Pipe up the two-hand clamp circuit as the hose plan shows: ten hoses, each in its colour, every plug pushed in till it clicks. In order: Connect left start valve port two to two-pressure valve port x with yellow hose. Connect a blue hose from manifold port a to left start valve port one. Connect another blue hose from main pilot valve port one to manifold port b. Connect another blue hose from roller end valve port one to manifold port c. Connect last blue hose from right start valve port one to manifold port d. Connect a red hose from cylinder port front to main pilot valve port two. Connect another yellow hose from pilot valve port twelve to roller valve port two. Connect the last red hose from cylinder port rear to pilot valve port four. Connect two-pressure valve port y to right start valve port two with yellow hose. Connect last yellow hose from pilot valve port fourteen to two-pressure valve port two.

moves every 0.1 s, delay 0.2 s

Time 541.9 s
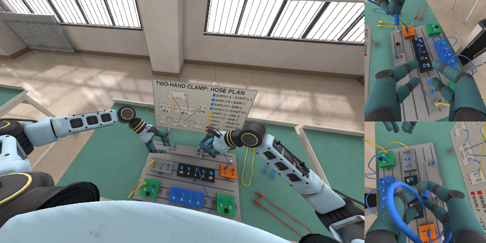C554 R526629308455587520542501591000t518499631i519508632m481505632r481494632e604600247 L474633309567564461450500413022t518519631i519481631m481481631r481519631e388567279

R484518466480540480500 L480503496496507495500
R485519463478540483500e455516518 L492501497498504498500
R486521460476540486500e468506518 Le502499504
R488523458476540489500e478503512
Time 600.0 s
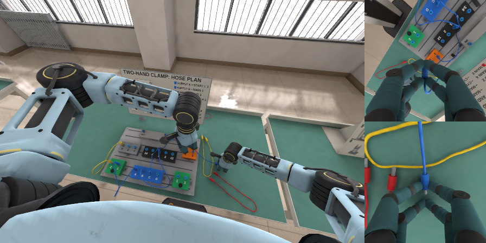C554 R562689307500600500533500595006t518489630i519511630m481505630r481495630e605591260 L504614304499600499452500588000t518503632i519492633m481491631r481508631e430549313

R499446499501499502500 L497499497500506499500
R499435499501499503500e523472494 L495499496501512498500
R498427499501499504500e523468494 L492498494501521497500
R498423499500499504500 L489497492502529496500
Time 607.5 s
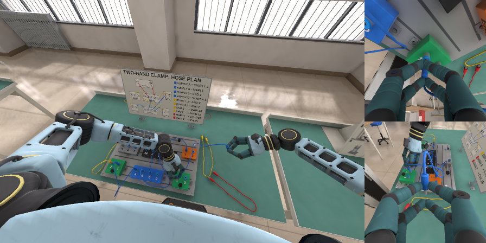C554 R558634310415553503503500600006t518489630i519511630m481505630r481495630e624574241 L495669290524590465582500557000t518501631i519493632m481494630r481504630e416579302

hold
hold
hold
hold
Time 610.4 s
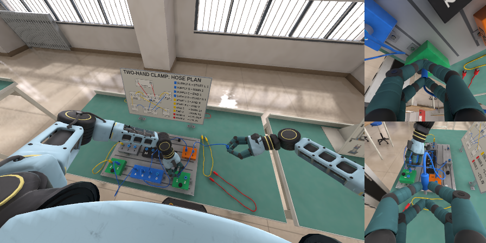C554 R558634310415553503503500600006t518489630i519511630m481505630r481495630e624574241 L494672293525590464582500557000t518501631i519493632m481494630r481504630e417580302

hold
hold
Lr500459461
hold
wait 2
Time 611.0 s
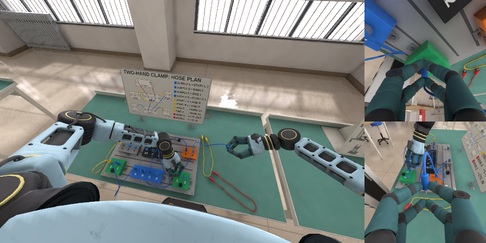C554 R558634310415553503503500600006t518489630i519511630m481505630r481495630e624574241 L494672293525590463582500557000t518501631i519493632m481494630r481504630e417580303

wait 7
L499505501
L498502501
L498499501
L499497500t500468474i500546455m500542461
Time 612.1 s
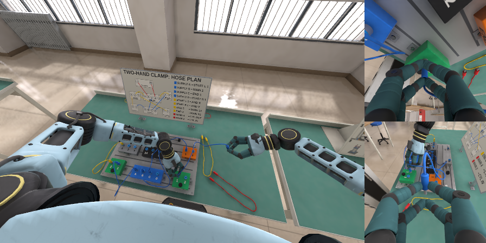C554 R558634310415553503503500600006t518489630i519511630m481505630r481495630e624574241 L494671293525590464582501557000t518501631i519493632m481494630r481504630e417580302

L499497500t500477483i500538469m500534474r500468474
L499497500t500497495i500515490m500512492r500490493
Lt500512500i500495498m500494500r500508501
Lt500512501i500492500m500491501r500511502
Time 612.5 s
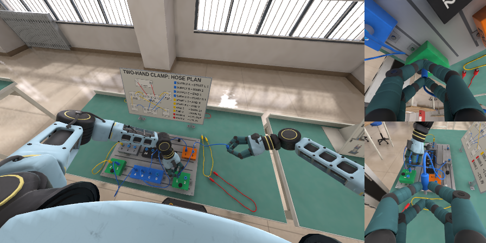C554 R558634310415553503503500600006t518489630i519511630m481505630r481495630e624574240 L494671292524590465582500557000t518503630i519493632m481493630r481505630e417579302

Lm500491501r500511501
Lt500505501i500494501r500510501
Lm500498500
L499499500r500501500
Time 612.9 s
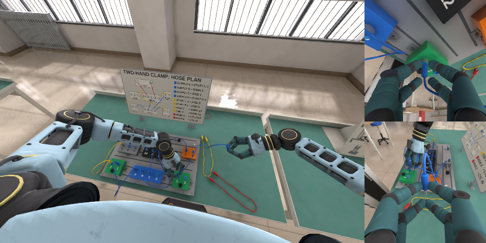C554 R558634309415553503503500600006t518489630i519511630m481505630r481495630e624574240 L494671292524590465582500557012t518514631i519486631m481485631r481516631e417579302

L497491501m500501500r500498500
L496481504501499500500r500497500
L494468507502494501500
L492459508503487502500r500498500
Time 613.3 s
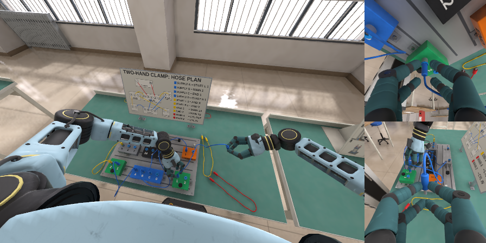C554 R558634309415553503503500600006t518489630i519511630m481505630r481495630e624574240 L493666293525591466581500558014t518515631i519485631m481485631r481516631e415577302

L492456507505476505500
L493459504506465507500e477478493
L495464502505457508500e482483493
L496469501504453508500
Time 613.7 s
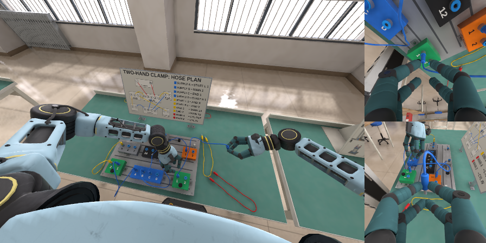C554 R558634309415553503503500600006t518489630i519511630m481505630r481495630e624574240 L491653296527594478564500577014t518515631i519485631m481485631r481515631e407569300

L498474501503452508500
L499476501502452508500
L501477501500452507500
L502478501499452507500
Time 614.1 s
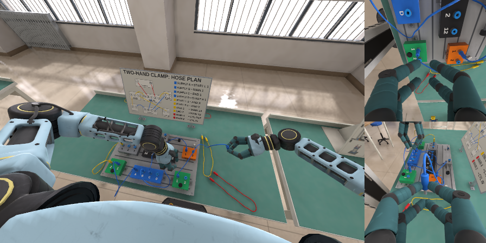C554 R558634310415553503503500600006t518489630i519511630m481505630r481495630e624574240 L489642298523597499503500600014t518515631i519485631m481485631r481515631e403567298

L503478501498451507500
L504478502497451507500
L505478503496452506500e521501513
L506479504496452506500e523500514
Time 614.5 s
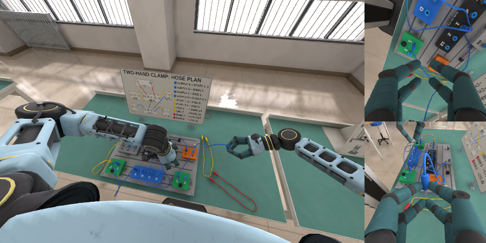C554 R558634310415553503503500600006t518489630i519511630m481505630r481495630e624574240 L490634299514599507451500587014t518515631i519485631m481485631r481515631e407568301

L507479505495452505500
R498499499 L508478506493452505500
R493497500500501498500 L508478508491452504500
R484495502499502495500 L508478510490452502500
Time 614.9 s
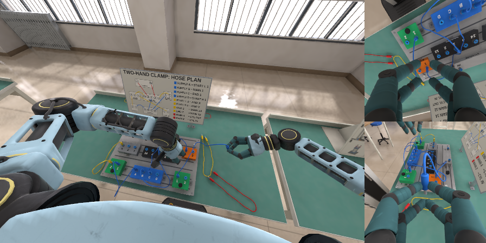C554 R558634309415553503503500600006t518489630i519511630m481505630r481495630e624574240 L492627301503600506410500544014t518515631i519485631m481485631r481515631e415569305

R472492504499504492500 L507478512488453501500
R461489506499505488500 L506479514486454499500
R450486507499507485500 L505479516484455497500e495497499
R442483509498508483500 L504479518483455494500e489497496
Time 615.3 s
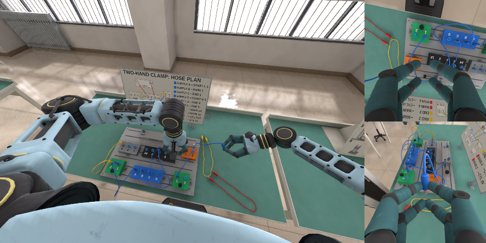C554 R550632311421561505507501600006t518489630i519511630m481505630r481495630e624573242 L495619305501600491401500486014t518515631i519485631m481485631r481515631e418569307

R438481510498509482500 L502480520482456491500e482498492
R438481511497509482500 L500481521481458487500
R444484510498509483500 L499482522481460482500
R452487508498508485500 L498483522482461479500
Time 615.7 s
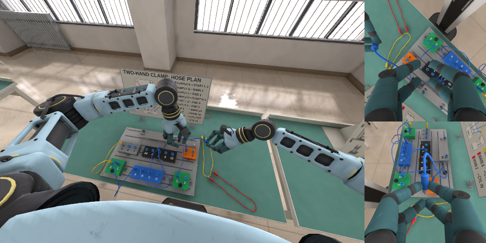C554 R529627314437577510517501599006t518489630i519511630m481505630r481495630e619573256 L497611311521594475423500436014t518515631i519485631m481485631r481515631e413568304

R464490505498506489500 L497485520485465478500
R475492503498504492500 L496487516489469479500
R487495501499503496500 L497490512493476483500
L499492507496482487500
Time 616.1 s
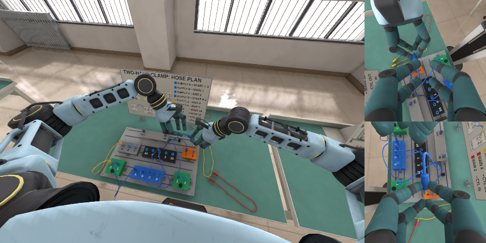C554 R515623317451586512525500597006t518489630i519511630m481505630r481495630e609573271 L498605320559577476463500407014t518515631i519485631m481485631r481515631e402570295

L500496503498490492500
hold
hold
hold
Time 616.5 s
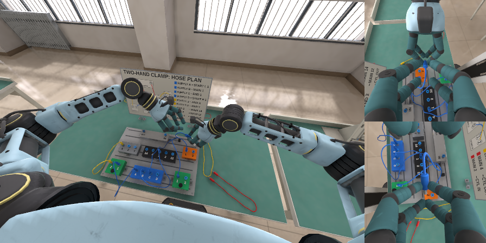C554 R514623317452587513526500597006t518489630i519511630m481505630r481495630e607573272 L497603322568571482475500403014t518515631i519485631m481485631r481515631e396570290

R500500499
hold
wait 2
L502500498
hold
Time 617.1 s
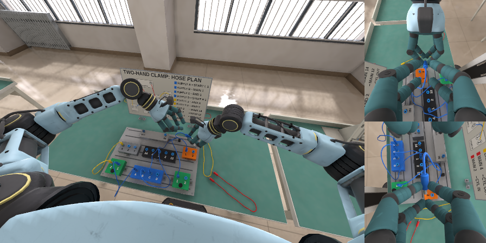C554 R514623317452587513526500597006t518489630i519511630m481505630r481495630e607573272 L497603322568571482474500403014t518515631i519485631m481485631r481515631e396570289

hold
L500499499
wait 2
L505504497501499503500
L511508495502499506500
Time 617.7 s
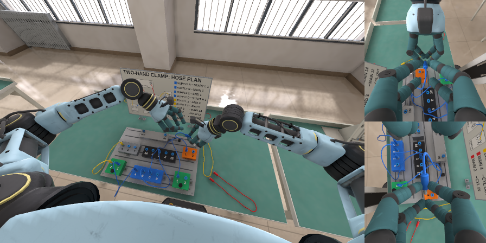C554 R514623317452587513526500597006t518489630i519511630m481505630r481495630e607573272 L498603322568571482474500403014t518515631i519485631m481485631r481515631e396570289

L517514493503498510500
L519516492503498512500
L517516493503498511500
L514513494502499507500
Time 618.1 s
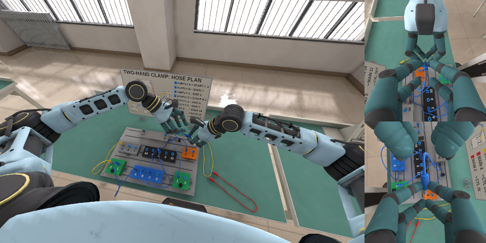C554 R514623317452587513526500597006t518489630i519511630m481505630r481495630e607573272 L502608320561578485476500403014t518515631i519485631m481485631r481515631e401571294

L509512496
L506510497
Rt501516492i499474485 L503507498
Ri499474485 L502503498
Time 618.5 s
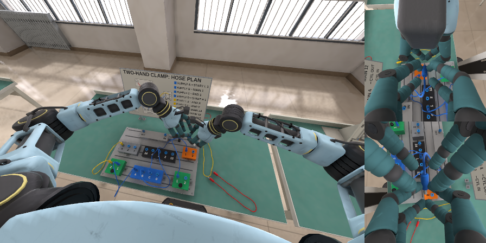C554 R514623317452587513526500597006t518489630i519511630m481505630r481495630e607573272 L506613319556582487477500403014t518515631i519485631m481485631r481515631e405573296

Ri499474485
Lt500494500i500505500m500505500r500495500
hold
Lt500494500i500505500r500495500
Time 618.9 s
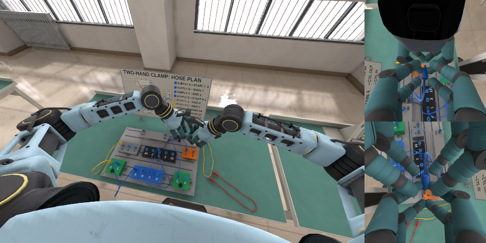C554 R514623317452587513526500597006t519489630i519511630m481505630r481495630e607573272 L507614319556582487477500403012t518514631i519485631m481486631r481514631e405574297

Lt500494500i500506500m500505500r500495500
Lt500494500i500505500m500505500r500495500
Lt500494500i500506500m500505500r500495500
Lt500494500i500506500m500500499r500499500
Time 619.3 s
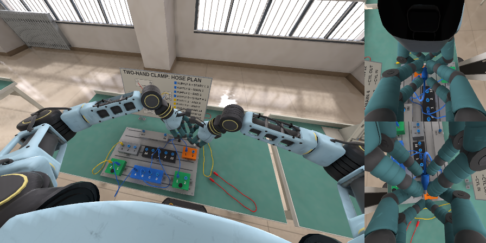C554 R514623317452587513526500597006t519489630i519511630m481505630r481495630e607573272 L507614319556582487477500403000t518506632i519492631m481490632r481508631e405574297

Lt500495499i500507499m500500499
Lt500497498i500505498m500504498r500496498
Lt500491495i500513494m500513495r500488495
Lm500513496
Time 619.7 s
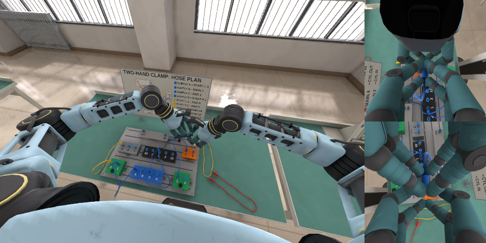C554 R514623317452587513526500597006t519489630i519511630m481505630r481495630e607573272 L507614319556582487477500403000t518505632i519492633m481489631r481507631e405574297

hold
hold
hold
hold
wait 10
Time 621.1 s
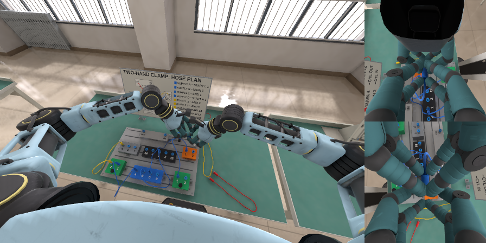C554 R514623317452587513526500597006t519489630i519511630m481505630r481495630e607573272 L507614319556582487477500403000t518504632i519493633m481490632r481508632e405574297

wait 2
Rt499513494i501480489m500482489r500518489
Rt500504498i500493497m500494497r500507497
Rt500499500i500501500m500501500r500499500
Rt501497500i500503500m500503500r500497500
Rt500495500i500505500m500504500r500495500
Rt500492500i500508500m500510500r500489500
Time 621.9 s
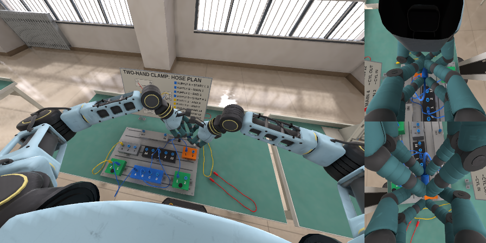C554 R514623317452587513526500597009t519487630i519513630m481507630r481494630e607573272 L507614319556582487477500403000t518504632i519493633m481490632r481508632e405574297

Ri500506501m500510501
Rt500498501i500503501r500492501
R501499498
R508494496m500502500
